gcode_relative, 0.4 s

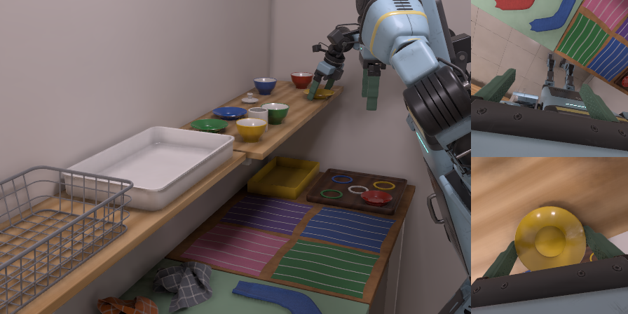R 406 -566 376, 33 -17 -93, -48 -88 -1, 106. L 313 189 542, 0 0 -100, 0 -100 0, 110. Base. Camera 451 1475 842, 11 -94 -33, -99 -12 0

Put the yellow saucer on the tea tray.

T1 G91 G1 X-0.5 Y0.7 Z7.5 A-0.3 B-0.3 C0.4 S101.8
